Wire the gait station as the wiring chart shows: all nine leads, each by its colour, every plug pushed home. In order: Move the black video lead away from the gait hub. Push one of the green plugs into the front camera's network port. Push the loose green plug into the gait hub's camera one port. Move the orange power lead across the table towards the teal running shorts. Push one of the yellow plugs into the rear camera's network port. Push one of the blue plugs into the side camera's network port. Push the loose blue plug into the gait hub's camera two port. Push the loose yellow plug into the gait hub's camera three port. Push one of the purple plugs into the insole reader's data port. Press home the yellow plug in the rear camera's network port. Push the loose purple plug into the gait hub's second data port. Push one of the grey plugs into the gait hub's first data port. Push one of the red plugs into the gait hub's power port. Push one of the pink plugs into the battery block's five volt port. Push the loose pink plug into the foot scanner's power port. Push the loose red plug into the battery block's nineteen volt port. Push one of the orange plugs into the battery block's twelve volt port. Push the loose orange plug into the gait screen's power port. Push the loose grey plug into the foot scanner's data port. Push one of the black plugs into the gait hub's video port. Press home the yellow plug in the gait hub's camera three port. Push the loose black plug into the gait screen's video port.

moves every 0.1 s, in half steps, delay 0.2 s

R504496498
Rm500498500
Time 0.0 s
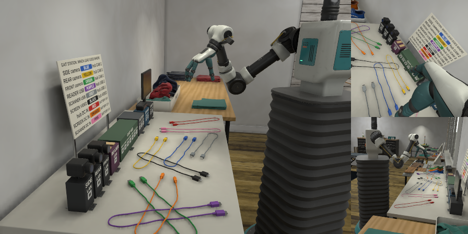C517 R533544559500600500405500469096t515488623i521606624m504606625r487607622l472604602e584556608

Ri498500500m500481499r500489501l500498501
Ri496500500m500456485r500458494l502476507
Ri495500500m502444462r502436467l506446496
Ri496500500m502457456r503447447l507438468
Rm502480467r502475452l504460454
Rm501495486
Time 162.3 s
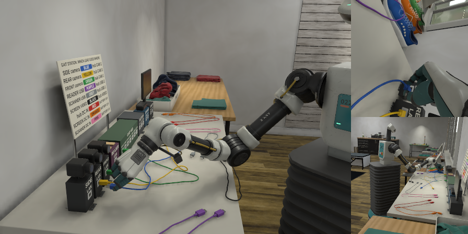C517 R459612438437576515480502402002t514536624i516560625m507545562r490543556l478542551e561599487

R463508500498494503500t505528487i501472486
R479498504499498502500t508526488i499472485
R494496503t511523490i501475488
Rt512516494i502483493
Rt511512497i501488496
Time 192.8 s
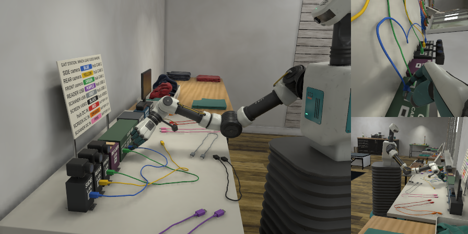C517 R459617531432573504494500400002t515534624i516557625m506545562r490543555l478542551e568591540

R503496499
R503496499500502500500
R501496498497508498500
R499498497495512497500
R498498496
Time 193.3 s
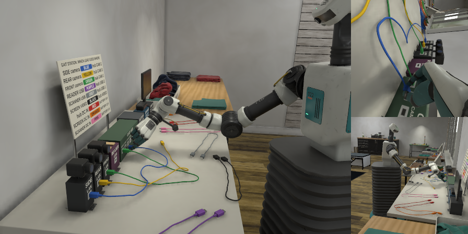C517 R459617532433574505491499400003t515534624i516558626m506545562r490543555l478542551e569592540

R498498496
hold
hold
hold
hold
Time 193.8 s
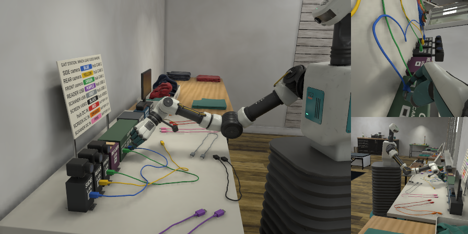C517 R459617531433574506488498401003t515534624i516558626m506545562r490543555l478542551e568592539

R497494501
R493494501
R490494501t502517495i503483494
R486496501t501520493i503480492
Rt501523491i504478490
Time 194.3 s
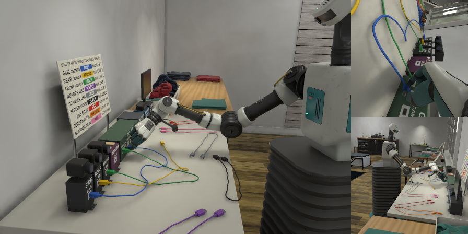C517 R458617532434575506488498401003t517534624i516558626m506545562r490543555l478542551e567591539

Rt500526490i505475489
Rt500528488i505473487
Rt501529487i505472486
Ri506471485
Ri505471485
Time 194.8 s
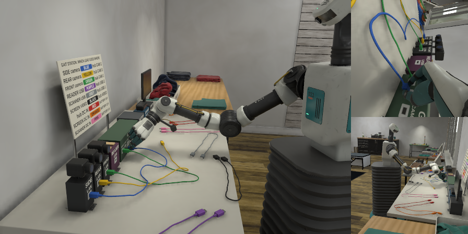C517 R457617532434575506488498401000t517536624i517556625m506545562r490543555l478542551e566590539

R504494498
R515494497
R518496497
Rt502523490i504475488
Rt502515495i502483493
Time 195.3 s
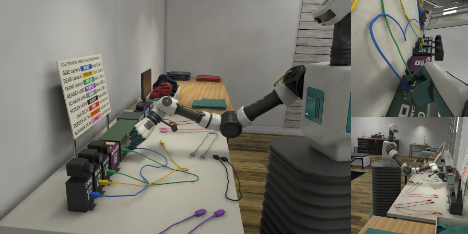C517 R459617532433574506488498401000t514536624i517556625m506545562r490543555l478542551e568592540

Rt503511497i502486495
hold
Rt504513496
hold
hold
